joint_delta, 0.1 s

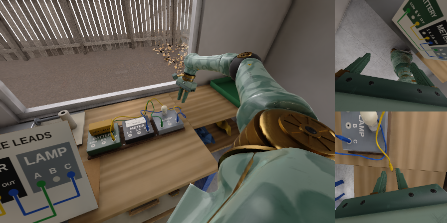R joints 106 73 -117 55 147 -89 105, 465 -603 76, 8 26 -96, 97 -24 1, 26. L joints 146 47 -124 90 162 -119 75, 489 310 333, -6 0 -100, 0 -100 0, 110. Torso joints 276. Base. Head -52 41. Camera 144 -66 519, 47 -59 -65, -79 -62 0

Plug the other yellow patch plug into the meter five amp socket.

R488497501494502510489500
